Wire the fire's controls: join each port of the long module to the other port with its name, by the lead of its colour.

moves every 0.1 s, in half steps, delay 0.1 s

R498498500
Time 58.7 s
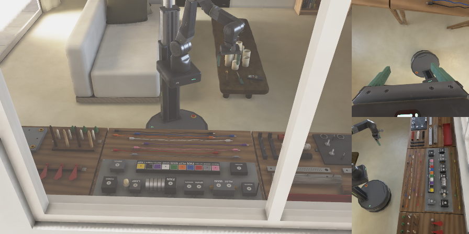C539 R583775725500600500401500485110e531686795

R498494502
R498480502e500482500
R498464500e500464500
R498456500e500456500
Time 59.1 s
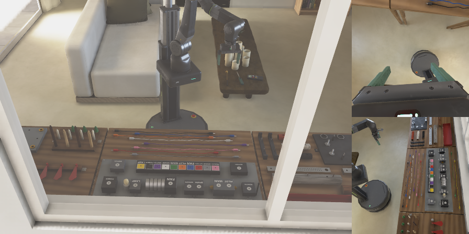C539 R583771725500600500401500485110e531685796

R498458500e500458500
R498468502e502464500
R498484502e502480500
hold
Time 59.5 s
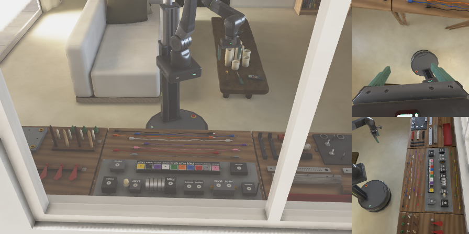C539 R583764725500600500401500485110e531676796

hold
hold
hold
B501500499
B506498497
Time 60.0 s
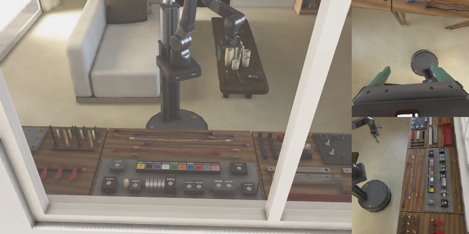C539 R583764725500600500401500485110e531675795

B514496494
B522493490
B529491486
B536489483
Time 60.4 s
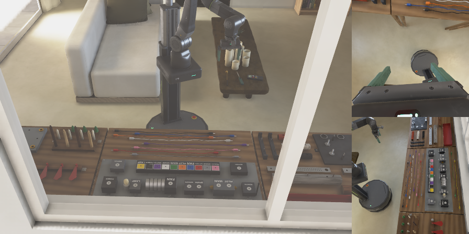C539 R581763718500600500401500487110e531675789

B542487480
B548485477
B553484474
B557482472
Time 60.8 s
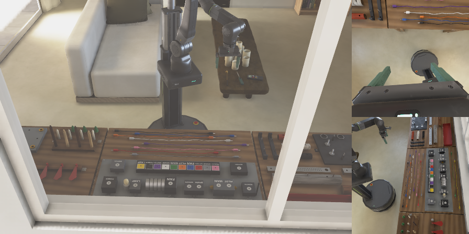C539 R576763695500600500400500493110e530675769

B561480470
B563479469
B565479468
B566479468
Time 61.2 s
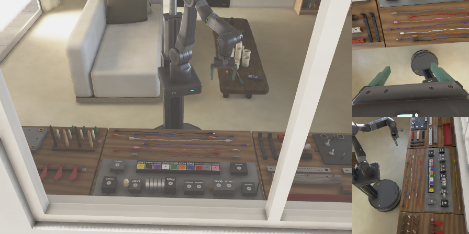C539 R565764661500600500400500502110e526675739

B567479468
B566479468
B565479468
B562480470
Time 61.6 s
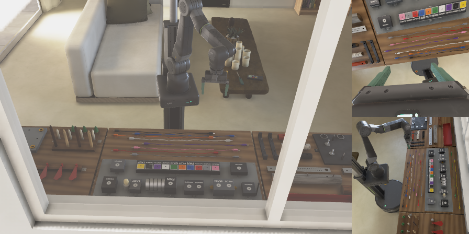C539 R550764624500600500401500512110e519675707

B559481472
B555483474
B550485475
B544486478
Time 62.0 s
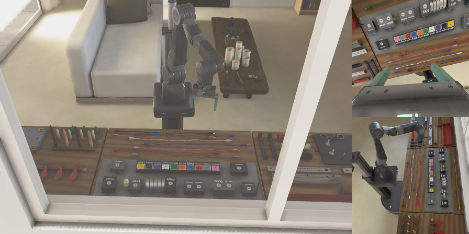C539 R534764594500600500402500521110e510675678

B538488481
B532490485
B525493488
B517495492
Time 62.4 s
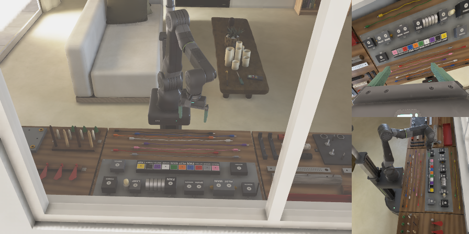C539 R521764574500600500404500527110e503675660

B510497495
hold
hold
hold
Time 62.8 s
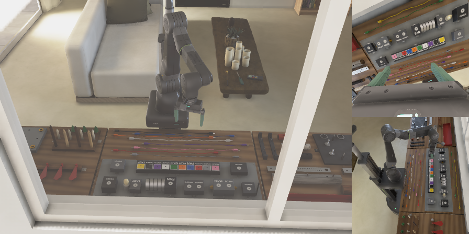C539 R517764569500600500404500528110e500675655

hold
hold
hold
hold
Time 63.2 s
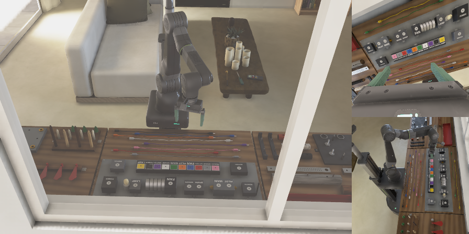C539 R518764569500600500404500528110e501675655

R506506497502504500460
R514516489506512497460
R526530479511520496460
R537540471513526493500
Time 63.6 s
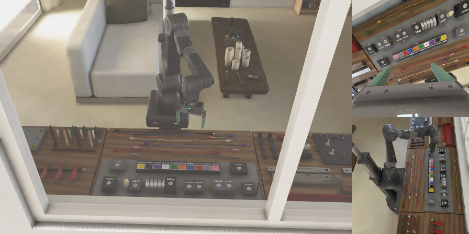C539 R520766567501600503406500534110e502676652

R544548465515530491460
R542550465517532491460
R542550464514532489460
R542548465514532489471
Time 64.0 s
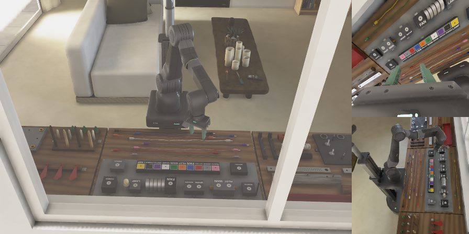C539 R529777559509599514416500555042e507682637

R542548465514532487500
R542550465512532488500
R542550465512532486500
R540550466511532484500
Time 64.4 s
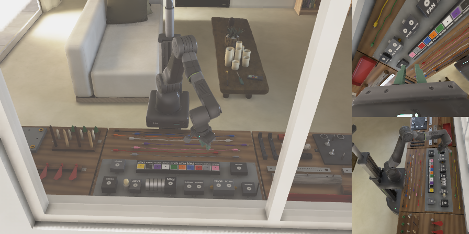C539 R539788551522595521432500574024e512691623

R538552464509532484500
R540552466509532484500
R540550466509532484500
R538550464507532482500
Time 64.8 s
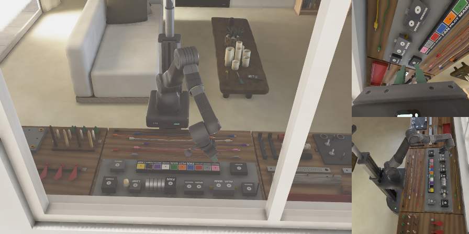C539 R549800543538590521452500588024e514700612

R536552465504534481500
R534554465505534483500
R534554465503532483500
R534556465503532481500
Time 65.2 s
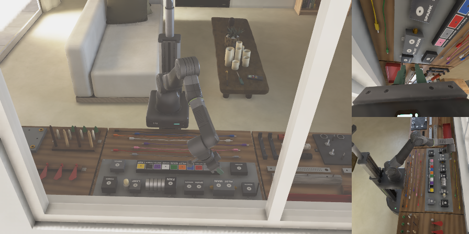C539 R557812535554583514476500597024e515708604

R532556465502532479500
R530556466500532480500
R528558466499532482500
R524560467497532482500
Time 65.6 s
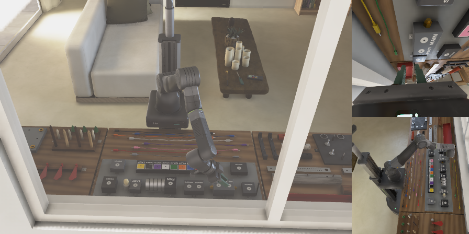C539 R564825527567574500500500600024e515717597

R520562466497530482500
R514562469497526484500
R508550476498518490500
R503532485497510494500
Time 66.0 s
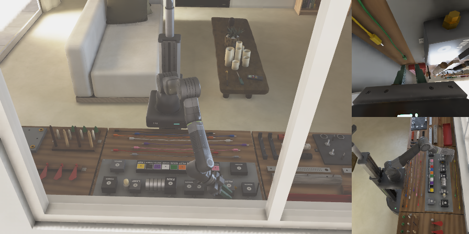C539 R569839519574566485521500598024e516728590

R500514492497506496500
hold
R498498502500500500500
hold
R502500502
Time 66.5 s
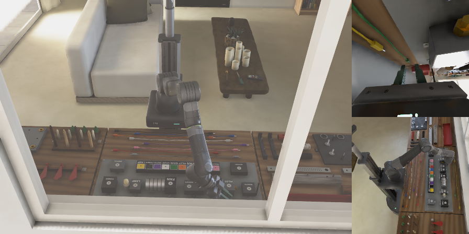C539 R569842517574564481524500597024e516732588

R514504497
R527512491500498500500
R542520486500496500500
R550522482500496500500
